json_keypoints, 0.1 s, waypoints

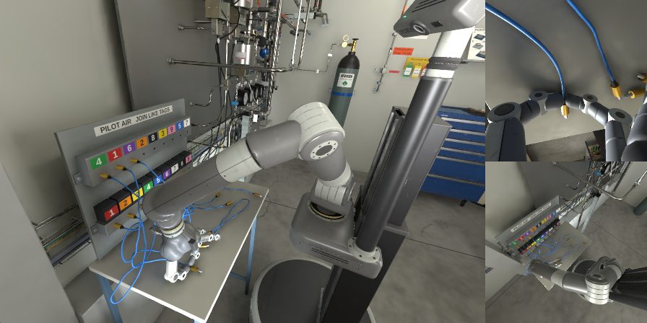R 417 381 737, -11 -17 -98, -2 -98 17, 1, tips 0 -16 158, 30 124 158, 0 9 161, -30 125 157. Camera 97 750 1353, 36 -82 -45, -90 -43 6
{"arm": {"points": [429.8, 401.5, 854.6, 416.9, 391.4, 735.3, 416.5, 370.9, 738.9], "thumb": [0.0, -15.7, 158.0], "index": [30.3, 124.0, 157.6], "middle": [0.0, 8.5, 160.5], "ring": [-30.3, 124.8, 156.8]}}

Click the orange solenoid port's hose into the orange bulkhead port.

{"arm": {"points": [429.6, 401.5, 862.5, 416.9, 391.4, 743.1, 416.5, 371.3, 746.6], "thumb": [0.0, -12.7, 156.0], "index": [30.3, 119.0, 161.6], "middle": [0.0, 2.5, 157.6], "ring": [-30.3, 117.8, 162.8]}}
